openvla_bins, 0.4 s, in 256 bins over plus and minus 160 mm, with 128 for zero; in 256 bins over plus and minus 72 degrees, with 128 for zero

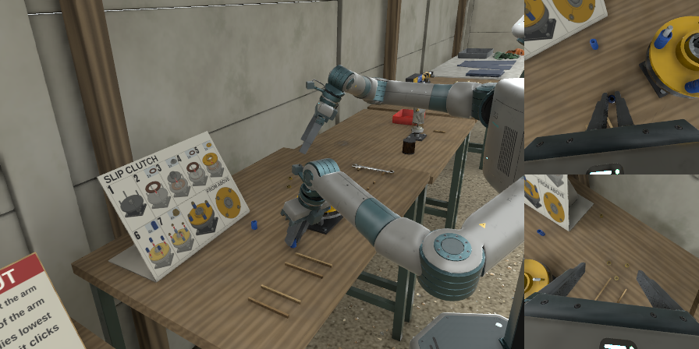R 152 -111 1414, -43 81 41, 13 -39 91, 122. L 86 181 1105, -21 70 69, 82 -27 51, 17. Base. Camera 628, -5 -92 -39

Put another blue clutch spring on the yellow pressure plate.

128 128 128 128 128 128 244 129 84 118 128 123 126 0 128 128 128
